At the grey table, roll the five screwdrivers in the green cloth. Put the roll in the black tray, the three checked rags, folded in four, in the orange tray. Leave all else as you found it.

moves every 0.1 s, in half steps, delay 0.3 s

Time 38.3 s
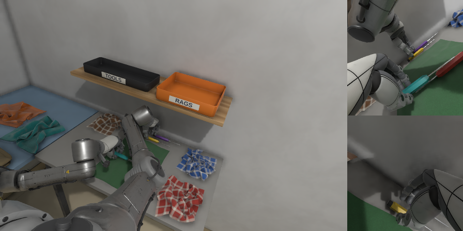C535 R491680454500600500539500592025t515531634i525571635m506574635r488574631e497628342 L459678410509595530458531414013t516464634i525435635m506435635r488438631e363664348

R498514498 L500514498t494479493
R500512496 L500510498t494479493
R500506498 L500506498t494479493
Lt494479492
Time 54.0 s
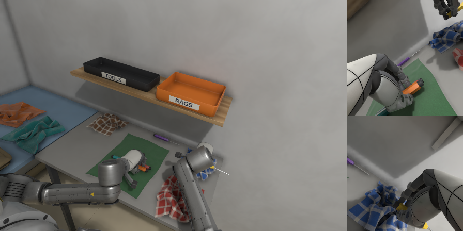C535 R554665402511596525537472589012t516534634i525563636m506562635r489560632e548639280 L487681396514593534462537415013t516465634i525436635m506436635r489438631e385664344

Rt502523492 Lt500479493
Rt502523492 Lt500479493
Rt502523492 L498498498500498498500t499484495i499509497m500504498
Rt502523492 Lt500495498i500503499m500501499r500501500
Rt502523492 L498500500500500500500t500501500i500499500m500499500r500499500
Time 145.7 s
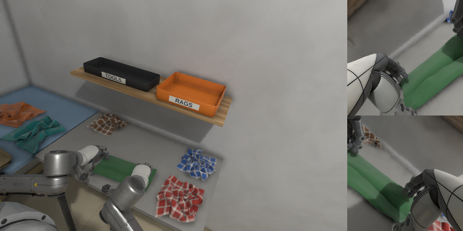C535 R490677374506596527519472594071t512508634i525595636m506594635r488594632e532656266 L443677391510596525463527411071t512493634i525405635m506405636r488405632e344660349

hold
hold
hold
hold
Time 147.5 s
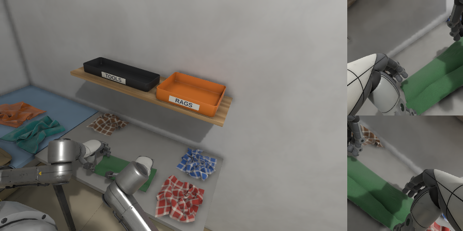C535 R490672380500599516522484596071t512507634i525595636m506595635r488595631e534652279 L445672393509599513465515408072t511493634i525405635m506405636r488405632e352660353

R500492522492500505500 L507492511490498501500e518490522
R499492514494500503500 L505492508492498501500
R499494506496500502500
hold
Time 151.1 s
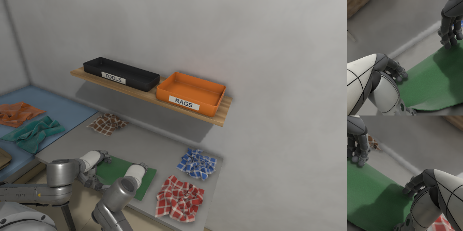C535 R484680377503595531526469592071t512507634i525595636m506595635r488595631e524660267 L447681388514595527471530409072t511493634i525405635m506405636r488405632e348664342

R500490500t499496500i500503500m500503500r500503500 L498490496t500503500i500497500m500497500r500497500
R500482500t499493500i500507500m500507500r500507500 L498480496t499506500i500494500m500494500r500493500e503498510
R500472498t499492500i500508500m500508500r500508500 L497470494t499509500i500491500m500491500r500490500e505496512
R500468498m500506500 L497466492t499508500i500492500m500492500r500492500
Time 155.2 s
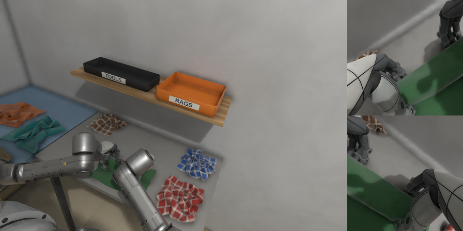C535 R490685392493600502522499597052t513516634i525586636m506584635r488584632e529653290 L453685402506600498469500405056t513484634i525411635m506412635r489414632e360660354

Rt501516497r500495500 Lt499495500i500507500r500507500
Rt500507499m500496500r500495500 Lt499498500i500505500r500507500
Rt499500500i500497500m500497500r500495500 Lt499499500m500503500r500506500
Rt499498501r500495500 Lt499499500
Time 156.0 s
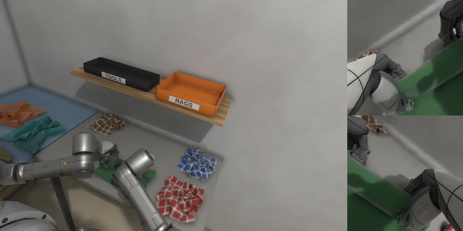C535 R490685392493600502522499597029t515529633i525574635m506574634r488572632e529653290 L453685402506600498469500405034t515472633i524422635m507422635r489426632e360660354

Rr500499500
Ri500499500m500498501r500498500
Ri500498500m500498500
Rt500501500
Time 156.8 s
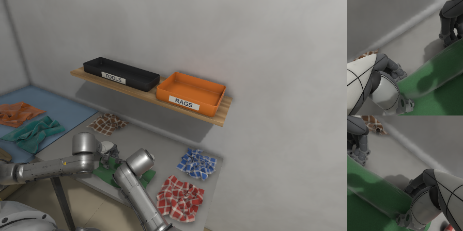C535 R490685392493600502522499597030t515527634i525574636m506572635r489568632e529653290 L453685402506600498469500405036t515474634i524423635m507423635r489427632e360660354

Rr500499500
Rm500499500
Rt500502500r500499500
Rm500499500
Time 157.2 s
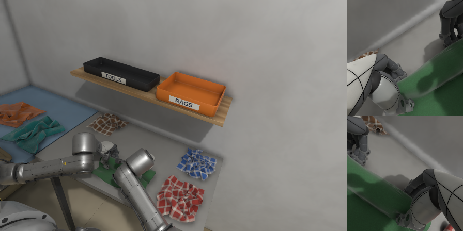C535 R490685392493600502522499597030t515527634i525573636m506572635r489568632e529653290 L453685402506600498469500405036t515474634i524423635m507423635r489427632e360660354

Rr500499500
Ri500498500m500499500r500498500
Rt500502500
Rm500499500
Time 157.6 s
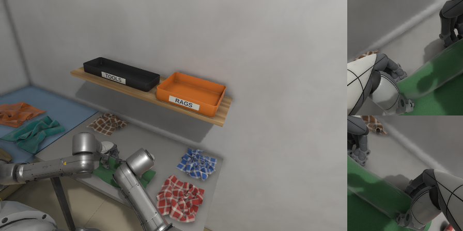C535 R490685392493600502522499597029t515527634i525573636m506571636r489567632e529653290 L453685402506600498469500405036t515474634i524423635m507423635r489427632e360660354

Ri500498499m500498499
Rt500503499i500497499
Rr500499500
hold
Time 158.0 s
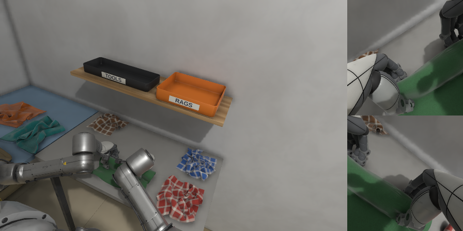C535 R490685392493600502522499597028t515528635i525572636m506570636r489565632e529653290 L453685402506600498469500405036t514475634i524422635m507423635r489427632e360660354

Rt500502500m500499500
hold
hold
hold
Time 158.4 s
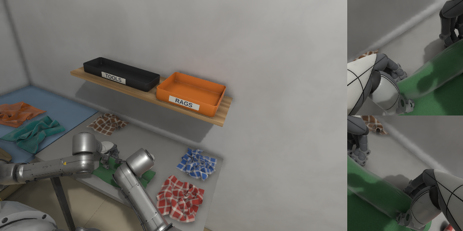C535 R490685392493600502522499597026t515528634i525571636m506569635r489565632e529653290 L453685402506600498469500405036t514475634i524422635m507423635r489427632e360660354

hold
hold
hold
hold
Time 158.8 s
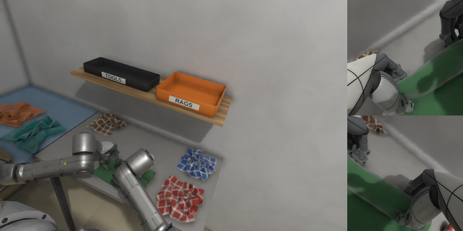C535 R490685392493600502522499597025t515528634i525571635m506569635r489565632e529653290 L453685402506600498469500405036t514475634i524422635m507423635r489427632e360660354

hold
hold
L498498498
R500494500 L498494498
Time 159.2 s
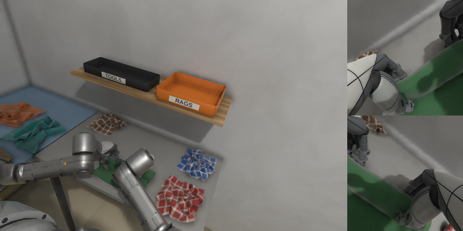C535 R490685392493600502522499597025t515528634i525571635m506569635r489565632e529653290 L453685402506600498469500405036t514475634i524422635m507423635r489427632e360660354

R500488500502500498500 L500488500502500498500
R500480500504502498500 L500480502504502498500
R500476498504502498500 L500476502506502499500
R500474500504502498500 L500474502
R500472502506502499500 L502472502504502498500e501490516
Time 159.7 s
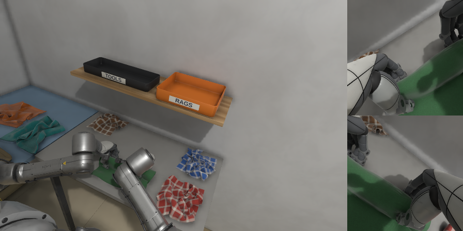C535 R490683393494600503522498597024t515529634i525570635m506568635r489565632e529652290 L453683402507600499469501405036t514475634i524423635m507423635r489427632e360660354

R500470504506504499500 L503472506506504499500
R503470508506504499500 L503472512506504499500
R505468514506504499500 L506470521506504499500
R506466519506504499500e504490520 L508468527506506499500t499503500i500498500m500498500r500493500
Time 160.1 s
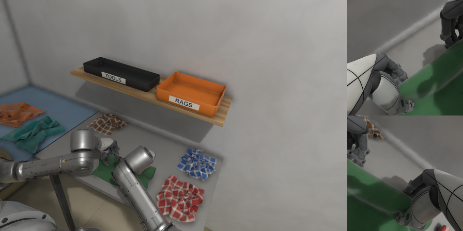C535 R490678393495600507524495597024t515529634i525570635m506568635r489565632e529652291 L453678403508600503467505406035t515474634i524423635m507423635r489427632e360659357

R506466521506506497500e504490522 L510468527506506499500t499507500i500494500m500495500r500491500
R506468521506506497500t500499500i500502500m500504500r500508499 L510468527506506497500t499508500i500493500m500493500r500490500
R506468521508506497500t499496500i500506500m500507500 L510466527508506497500r500493499
R506468519508506499500t499493500i500509500m500510500r500513500 L510466527508506497500
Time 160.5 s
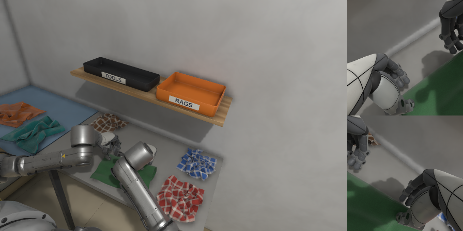C535 R492672397496599511527490596023t515530634i525570635m506568635r489565632e530650294 L455672408509599507464509407038t514476634i524422635m507422635r489424632e361656361

R506468519508506499500t498491500i500510500m500511500r500513500 L510466527508504497500
R506468521506506497500t499493500i500507500 L508468527506504497500
R506468521506506497500i500504500r500505500 L508468529506506497500
R506470519506504497500 L508470527506506499500
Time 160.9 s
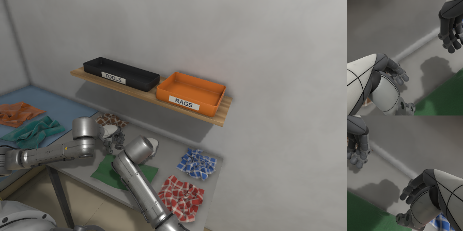C535 R493666401498599516531485594036t514525634i525577635m506577635r489576631e529649298 L457666414511599511461515409050t513482633i524416635m507416635r489415631e362653366

R505474514506504499500t500499500 L508474521506504499500
R505480510506504499500 L507480515506504499500
R502488504 L503488506
hold
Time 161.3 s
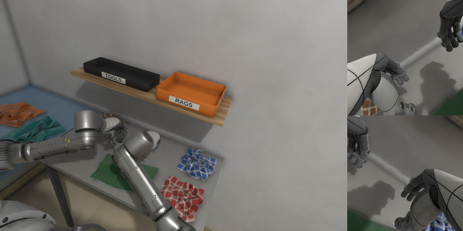C535 R495660406501598521534480592047t513520634i525582635m506583635r489583631e528648302 L459660420513598515458519412051t513483633i524416635m507416635r489415631e363650370

hold
hold
R498504496498498500500t499496500i500504500m500503500r500503500 L497504494498498500500t499504500i500496500m500497500r500497500e498498502
R499508492496498502500t499493499i500507500m500507500r500507500 L495510488496496500500t499507500i500493500m500493500r500494500
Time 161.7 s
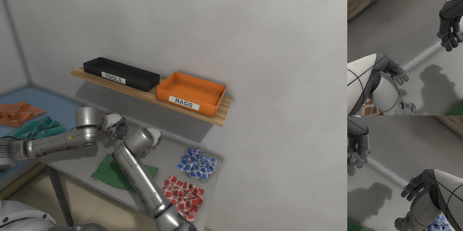C535 R495658407502597523535478591047t513519634i525582635m506583635r489583631e528648302 L460658422514598517456521413051t513483633i524416635m507416635r489415631e363649371

R497514488494496501500t498490499i500510500m500510500r500510500 L494516481494496501500t498510500i500490500m500490500r500491500
R495518484494494501500t498490500i500510500m500511500r500511500 L494518477494496503500t498510500i500489500m500489500r500489500
R493522483494494503500t498489500i500511500m500511500r500511500 L492520475494494503500t498511500i500489500m500489500r500489500
R493522483492494503500t498489500i500511500m500510500r500511500e509498493 L492522475492494501500t498511500i500489500m500489500r500489500
R495522484492494503500t499492500i500508500m500508500r500508500 L492522475492494501500
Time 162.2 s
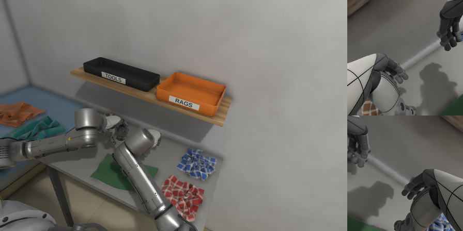C535 R495660406500598520533481592064t512511633i525591635m506591635r489592631e529648301 L459660419513598514458518411068t512491634i524407635m507407635r489407631e363650369

R495522484492494501500t499495500 L492522475492494503500
R496522482492494501500i500502500 L490522475492494503500
R494522481492494503500 L492520475492494503500
R493520483492494503500 L492522475492494503500
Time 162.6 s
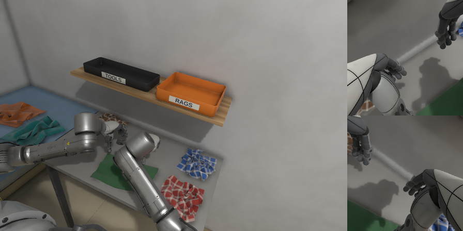C535 R494665402498599514530487595089t510498634i525603635m506603635r488604632e530648299 L458665414511599509462513408092t510503634i525395635m507395635r488395631e363653366

R495520484492496503500 L492522475492494503500
R495522484492496501500 L490522477492494503500
R495522484494494501500 L492522477494496503500
R495522486494494501500 L494522479494496501500
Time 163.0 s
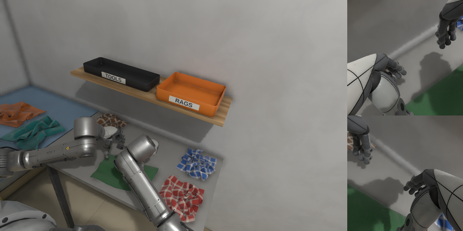C535 R493670399495600508526493596091t510497634i525605635m506604635r488605632e530649297 L456670409509600504466506406093t510504634i525394635m507395635r488394631e364656362

R495522488 L495522484496496502500
R497522492498498502500 L497522490e494502495
R496522496 L497524494
R498522498 L496522496
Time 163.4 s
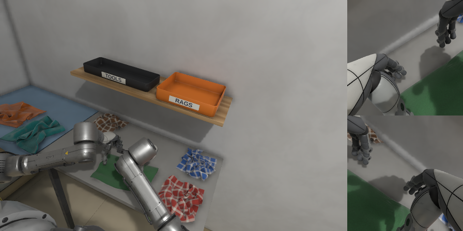C535 R492675396494600503523498597091t510497634i525605635m506604635r488605632e531650294 L455675405507600499469501405093t510504634i525394635m507395635r488394631e364658359

R496522496 L498522496
R498522496 L498522496
R498522496 L498522496
R498518498 L498518496
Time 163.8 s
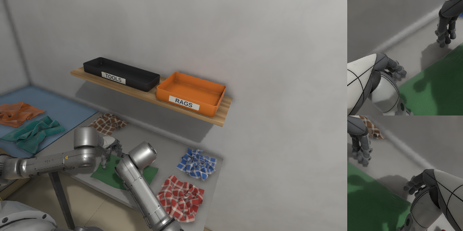C535 R491680395493600503522499598091t510497634i525605635m506604635r488605632e530651292 L454680404506600499469501405093t510504634i525394635m507395635r488394631e362659357

R498512496 L498512498
R500506498
hold
L498500498
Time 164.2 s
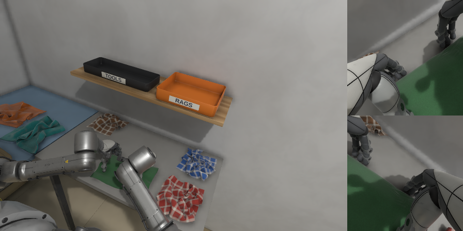C535 R491684395493600503522499598091t510497634i525605635m506604635r488605632e529652291 L454684403506600499469501405093t510504634i525394635m507395635r488394631e361660355

R498498498
hold
hold
Rt501503500i500496500m500496500r500497500 Lt501496500i500503500m500504500r500504500
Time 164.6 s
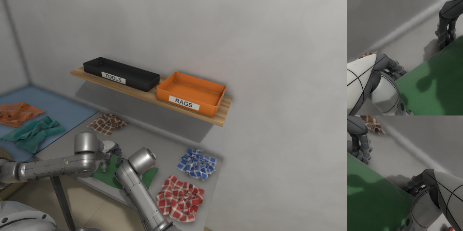C535 R491685395493600503522499598091t510497634i525605635m506604635r488605632e529652291 L454685403507600499469501405093t510504634i525394635m507395635r488394631e361660355

Rt501505500i500495500m500495500r500496500 Lt501495500i500505500m500506500r500506500
Ri500495500m500494500r500495500 Lt501495500r500506500
Rt501505500i500495500m500495500r500495500 Lt501495500i500504500m500505500r500506500
Rt501505500i500495500m500495500r500495500 Lt501495500i500505500m500505500r500506500
Rt501505500i500495500m500495500r500495500 Lt501494500m500505500r500506500
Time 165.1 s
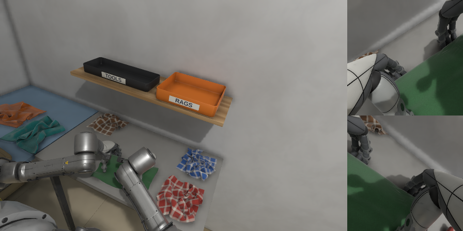C535 R491685394493600503522499598084t510501634i525601635m506601635r488602631e529652291 L454685403507600499469501405085t510499634i524398636m507399635r489399631e361660355

Rt501505500i500495500m500495500r500495500 Lt501494500i500505500m500505500r500506500
Rt501505500i500495500m500495500r500495500 Lt501495500i500505500m500505500r500505500
Rt501505500i500495500m500495500r500495500 Lt501495500i500505500m500505500r500505500
Rt501505500i500495500m500495500r500495500 Lt501495500i500505500m500505500r500505500
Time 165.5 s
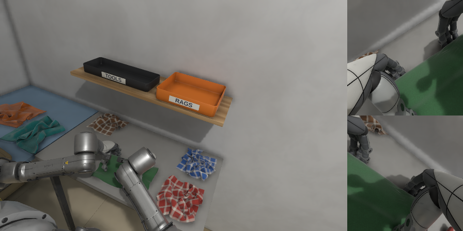C535 R491685394493600503522499598072t511506634i525595635m506594635r489596631e529652291 L454685403507600499469501405073t511493634i524403635m507404635r489406631e361660355

Rt501505500i500495500m500495500r500495500 Lt501495500i500505500m500505500r500505500
Rt501505500i500495500m500495500r500495500 Lt501495500i500505500m500505500r500505500
Rt501505500i500495500m500495500r500495500 Lt501495500i500505500m500505500r500505500
Rt501504500i500495500m500495500r500495500 Li500505500m500505500r500505500
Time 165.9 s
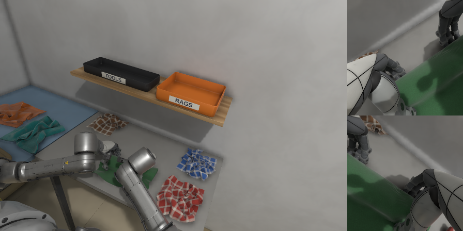C535 R491685394493600503522499598061t512512634i525589635m506588635r489589631e529652291 L454685403507600499469501405062t512488634i524409635m507410635r489413631e361660355

Rt501504500i500495500m500495500r500495500 Lt501496500i500505500m500505500r500505500
Rt501504500i500495500m500496500r500495500 Lt501496500i500505500m500505500r500505500
Rt501504500i500495500m500496500r500495500 Li500505500m500504500r500505500
Rt501504500i500495500m500496500r500495500 Lt501496501i500505500m500504501r500505500
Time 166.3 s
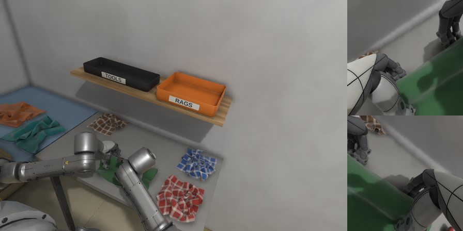C535 R491685394493600503522499598051t513516634i525584635m506582635r489583631e529652291 L454685403507600499469501405052t513484634i524415636m507416635r489419631e361660355

Rt501504500i500495500m500495500r500495500 Li500505500m500504501r500505500
Rt501505500i500494500m500495500r500495500 Lt501495500i500506500m500505500r500505500
Ri500494500m500495500r500495500 Lt501494500i500506500m500506500r500505500
Rt500501500i500493500m500495500r500494500 Lt501493500i500507500m500506500r500505500
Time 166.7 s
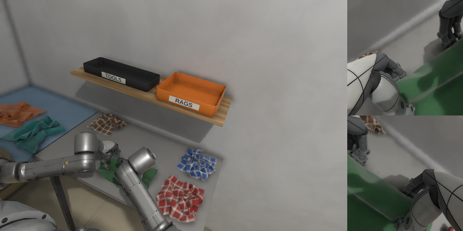C535 R491685394493600503522499598045t513518634i525580636m506578635r489577632e529652291 L454685403507600499469501405045t513482634i525420636m507421636r489425631e361660355

Ri500492499m500494500r500494500 Lt500498499i500508499m500506499r500505500
Ri500498499m500494500r500494500 Li500509499m500507499r500505500
Rm500494499r500494500 Li500504499m500507499r500505500
Rm500494500r500494499 Lm500505500r500505500
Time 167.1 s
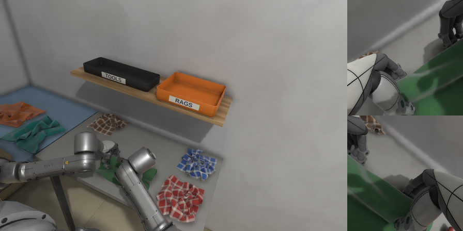C535 R491685395493600503522499598043t513516634i525576636m506574636r489570632e529652291 L454685403507600499470501405041t513481635i525423636m507426636r489431631e361660355

Rm500494499r500493499 Lt500497500m500505500r500505500
Rm500494499r500493499 Lm500506499r500505500
Rm500493499r500494500 Lm500507499r500505500
Rr500493499 Lr500505500
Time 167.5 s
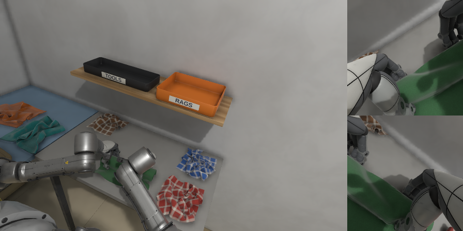C535 R491685395493600503522499598041t513515634i525575635m506569636r489565632e529652291 L454685403507600499470501405039t513483634i525426636m507431636r489437631e361660355

Rt501506500m500499499r500498499 Lt501493499i500503499m499502499r500495500
Rt501513499i499496499m500498498r500504499 Lt501485498i500506498m499504498r500494500
Rt502520498i499493499m500496498 Lt502479497i499509498m499506498
Rt502524497i499491498m500493498 Lt502478497i499510498m500507498
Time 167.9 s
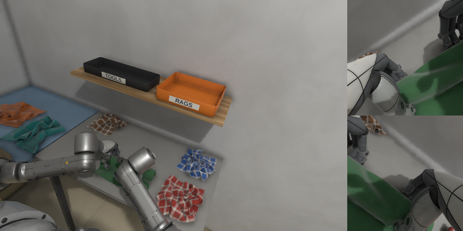C535 R491684395493600503522499598042t512512634i525575635m506565636r489561632e529652291 L454685403507600499470501405039t513485634i525426636m507433636r489442632e361660355

Rt502522496i499493498r500497499 L500498500t501485497i499508498m500506498r500502500
Rt502522496i499492498m500490497 Lt500489498i500507499m500506499r500504500
Rt502522496 Lt500490498i500507499
Rt502521496 Lt500489498i500507499m500506499r500503500
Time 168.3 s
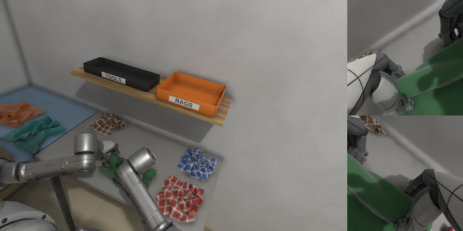C535 R491685394493600503522499598036t513517634i525572635m507568636r489565632e529652291 L454685403506600499470501405016t516468632i524434634m507437635r489436632e361660355

Rt502521496 Lt500488497i499508498m500507498r500503500
Rt502521496 Lt501487497i499509498r500504500
Rt502522496 Lt501487497m499507498
Rt502522496r500497499 Lt501487497i499509498r500503499
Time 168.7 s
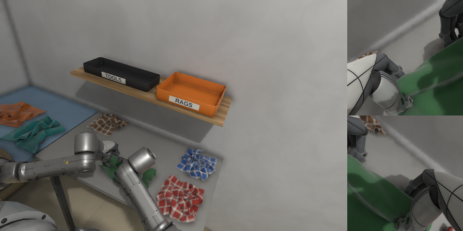C535 R491684394493600503522499598036t513518634i524571635m507568636r488564632e529652291 L454685403506600499470501405014t516467633i525435635m507439635r489440632e361660355

Rt502522496 Lt501487496m499506498
Rt502522496 Lt501487496
Rt502522496 Lt501486496i499510497r500502500
Rt502522496 Lt501486497m500505498
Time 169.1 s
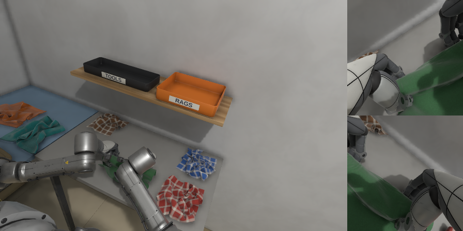C535 R491684394493600502522499598036t513518634i524571635m507568636r488564632e529652291 L454685404507600499470501405010t516466633i525437635m506443635r489444631e361660355

Rt501517497i500494499m499493498 Lt501487497
Rt500512498i500496500m499494499r500499500 Lt501486497m500506498
Rt500512498 Lt501486496i498511497r500501500
Rt501513497i500495499m500493498 Lt501486496
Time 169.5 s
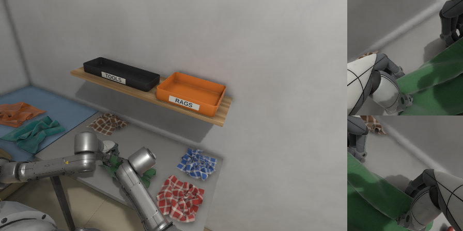C535 R491685394493600502522499598017t515530632i524565633m507561634r488561631e529652291 L454685404507600499470501405009t516465633i525437635m506444635r489446631e361660355

Rt501514497i500494499m500493499r500499500 Lt501486496m500506497r500502500
Rt501514497 Lt501486496
Rt501514497i499494499m500494499 Lt501486496
Rt501515496i499493498m500494498r500499500 Lt501486496
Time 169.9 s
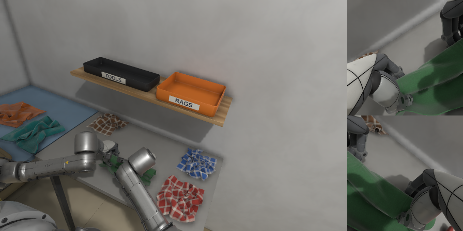C535 R491685394493600503522499598013t515531633i524563634m506557634r488561631e529652291 L454685404507600499470501405009t516465633i525436636m506444636r489446632e361660355

Rt501516496 Lt501486496i498513496
Rt501516496i499493498m500495498 Lt501486496
Rt501516496r500499500 Lt501486496
Rt501516496i499492498m500494498 Lt501486496
